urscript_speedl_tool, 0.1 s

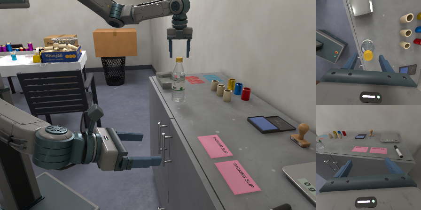R -30 327 455, 86 31 41, 43 0 -90, 100. L 98 225 1039, 3 100 2, 100 -3 -9, 65. Camera 454, 0 42 91, 100 1 0

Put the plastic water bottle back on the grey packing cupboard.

speedl(in_tool([0.000, 0.000, 0.000, 0.00, 0.00, 0.00]), a=5) # right
rq_move(23) # right
speedl(in_tool([-0.029, -0.044, -0.146, -0.49, 0.26, 0.00]), a=5) # left
rq_move(104) # left
